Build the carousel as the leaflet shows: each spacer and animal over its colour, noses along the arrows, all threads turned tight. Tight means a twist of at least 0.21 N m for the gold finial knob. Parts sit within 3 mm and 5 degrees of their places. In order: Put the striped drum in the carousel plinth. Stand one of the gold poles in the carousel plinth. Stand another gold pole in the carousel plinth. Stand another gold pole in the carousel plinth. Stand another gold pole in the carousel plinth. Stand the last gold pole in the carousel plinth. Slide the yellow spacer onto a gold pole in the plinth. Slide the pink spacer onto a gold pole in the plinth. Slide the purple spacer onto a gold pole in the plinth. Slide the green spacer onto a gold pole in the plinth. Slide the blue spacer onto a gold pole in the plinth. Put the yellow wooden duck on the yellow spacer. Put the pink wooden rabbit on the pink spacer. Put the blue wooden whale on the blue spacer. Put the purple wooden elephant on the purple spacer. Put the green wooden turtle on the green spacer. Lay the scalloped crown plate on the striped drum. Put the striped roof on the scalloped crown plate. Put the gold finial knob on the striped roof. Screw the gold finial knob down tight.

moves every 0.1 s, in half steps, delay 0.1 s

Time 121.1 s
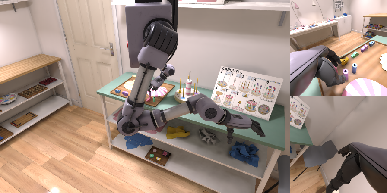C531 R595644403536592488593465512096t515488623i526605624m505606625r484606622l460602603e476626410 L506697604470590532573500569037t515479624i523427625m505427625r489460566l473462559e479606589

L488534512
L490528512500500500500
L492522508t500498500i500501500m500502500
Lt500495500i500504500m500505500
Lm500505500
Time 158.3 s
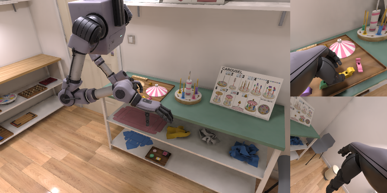C531 R509644432532592479593465488096t515488623i526605624m505606625r484606622l460602603e397626469 L481703601532593481448500415029t515475624i522431625m505431625r489460566l473462560e398601602

L514538491
L512538492
L510532494
L508524496t500499500i500502500m500501500
L504512498t500496500i500505500m500505500
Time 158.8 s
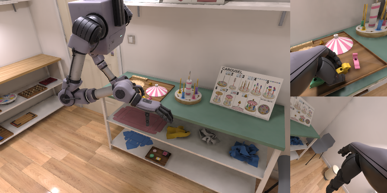C531 R509644432532592479593465488096t515488623i526605624m505606625r484606622l460602603e397626469 L484712599532593480448500415029t515475624i522431625m505431625r489460566l473462560e404608600

hold
Lt500496500i500505500m500505500
Lt500497500i500505500m500505500
Lt500497500i500505500m500505500
Lt500497500i499505500m500505500
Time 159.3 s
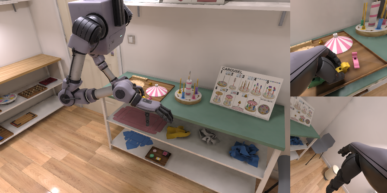C531 R509644432532592479593465488096t515488623i526605624m505606625r484606622l460602603e397626469 L484713599532593480448500415017t515470624i522439625m505439625r489460566l473462560e405609600

Lt500496500i499505500m500505500
Lt500498499i500502499m500501499
Lt501489497i500505498m500504498r500500498l500500498
Lt502481494i499508497m500507496r500500497
Lt502479493i499510497m500509496l500500497
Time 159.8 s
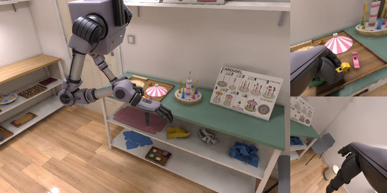C531 R509644432532592479593465488096t515488623i526605624m505606625r484606622l460602603e397626469 L484713599532593480448500415012t515468624i521441625m505441625r489460566l473462559e405609600

L500498500t502480493i499512496m500510496r500500497
L500482502500502500500t502480493r500500497l500500498
L500462506500506500500l500500498
L507446518500518500500r500500497l500500498
L523438529500530500500
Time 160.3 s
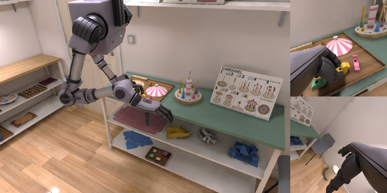C531 R509644432532592479593465488096t515488623i526605624m505606625r484606622l460602603e397626469 L484708600531593479445499417011t515467624i521442626m505442625r489460561l473462556e403606601

L553432534500540500500r500499497l500499498
L581432529500546500500
L601438522500548498500
L605450516500548498500r500499498l500499498
L612454511500548500500
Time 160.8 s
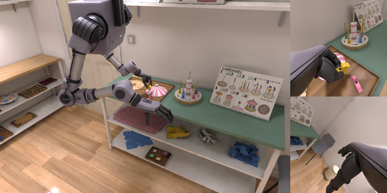C531 R509644432532592479593465488096t515488623i526605624m505606625r484606622l460602603e397626469 L503691607520593468416499445011t515467624i521442626m505442625r488459558l473461553e408599624

L616454509500548500500
L614458507502548498500
L614458505502548498500
L610460502502546500500
L606464502502546500500
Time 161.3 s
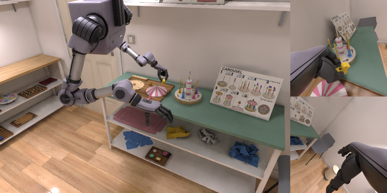C531 R509644432532592479593465488096t515488623i526605624m505606625r484606622l460602603e397626469 L533679609504592462401500489011t515467624i521442626m505442625r488458556l472461552e435597646

L600468502500544500500
L600468500500542500500
L596470500502540500500
L592474500502540500500
L580482499500536500500
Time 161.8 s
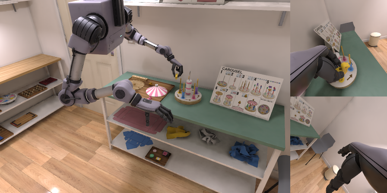C531 R509644432532592479593465488096t515488623i526605624m505606625r484606622l460602603e397626469 L560670610489593464404500528011t515467624i521442626m505442625r488458556l472461552e465595653

L562494501500528500500
L536502499500516500500
L516502499500506500500
hold
hold
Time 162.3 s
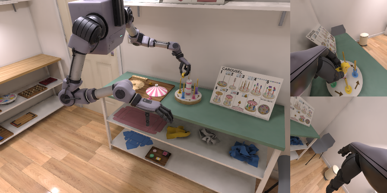C531 R510644432532592479593465488096t515488623i526605624m505606625r484606622l460602603e397626469 L571669610483592466411500545011t515467624i521442626m505442625r488458556l472461552e480604644

hold
L484498503498502498500
L468498507496504498500
L474506505
L492514502
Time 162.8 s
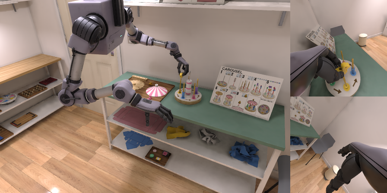C531 R509644432532592479593465488096t515488623i526605624m505606625r484606622l460602603e397626469 L567669611483592465411501546011t515467624i521442626m505442625r488458556l472461552e478600647

L498514498
L498512500
L500510500
L502508500
hold
